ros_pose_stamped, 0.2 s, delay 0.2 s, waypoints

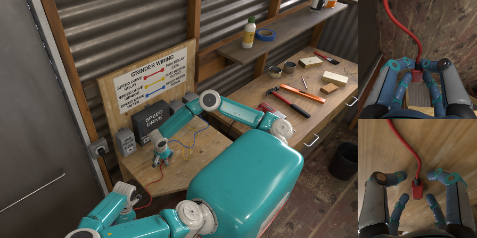R 453 21 878, 10 -20 -97, 94 -32 16, 49, tips 0 -31 123, 31 0 123, 0 32 123, -31 0 123. L 275 393 922, -6 21 -98, -54 -83 -15, 20, tips 0 13 122, 12 0 122, 0 -20 122, -19 0 122. Base. Camera -213 553 1964, 52 -51 -68, -70 -72 -1
right_pose: {position: {x: 0.4533, y: 0.0207, z: 0.8785}, orientation: {x: 0.811, y: 0.574, z: -0.018, w: 0.110}}
right_gripper: {position: 0.0495}
right_thumb: {thumb_x: 0.0000, thumb_y: -0.0313, thumb_z: 0.1228}
right_index: {index_x: 0.0308, index_y: 0.0000, index_z: 0.1229}
right_middle: {middle_x: 0.0000, middle_y: 0.0316, middle_z: 0.1227}
right_ring: {ring_x: -0.0306, ring_y: 0.0000, ring_z: 0.1229}
left_pose: {position: {x: 0.2748, y: 0.3931, z: 0.9222}, orientation: {x: -0.954, y: 0.277, z: 0.057, w: 0.095}}
left_gripper: {position: 0.0200}
left_thumb: {thumb_x: 0.0000, thumb_y: 0.0131, thumb_z: 0.1216}
left_index: {index_x: 0.0122, index_y: 0.0000, index_z: 0.1220}
left_middle: {middle_x: 0.0000, middle_y: -0.0203, middle_z: 0.1219}
left_ring: {ring_x: -0.0195, ring_y: 0.0000, ring_z: 0.1225}
base: {forward: 0.0000, left: 0.0000, turn_left: 0.000}

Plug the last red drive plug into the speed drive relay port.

right_pose: {position: {x: 0.4526, y: 0.0202, z: 0.8766}, orientation: {x: 0.811, y: 0.574, z: -0.018, w: 0.110}}
right_gripper: {position: 0.0374}
right_thumb: {thumb_x: 0.0000, thumb_y: -0.0246, thumb_z: 0.1227}
right_index: {index_x: 0.0243, index_y: 0.0000, index_z: 0.1229}
right_middle: {middle_x: 0.0000, middle_y: 0.0252, middle_z: 0.1227}
right_ring: {ring_x: -0.0244, ring_y: 0.0000, ring_z: 0.1229}
left_pose: {position: {x: 0.2756, y: 0.3931, z: 0.9225}, orientation: {x: -0.954, y: 0.279, z: 0.061, w: 0.094}}
left_gripper: {position: 0.0046}
left_thumb: {thumb_x: 0.0000, thumb_y: 0.0039, thumb_z: 0.1167}
left_index: {index_x: -0.0019, index_y: 0.0010, index_z: 0.1139}
left_middle: {middle_x: 0.0020, middle_y: -0.0053, middle_z: 0.1149}
left_ring: {ring_x: -0.0035, ring_y: 0.0010, ring_z: 0.1145}
base: {forward: 0.0001, left: 0.0000, turn_left: 0.000}
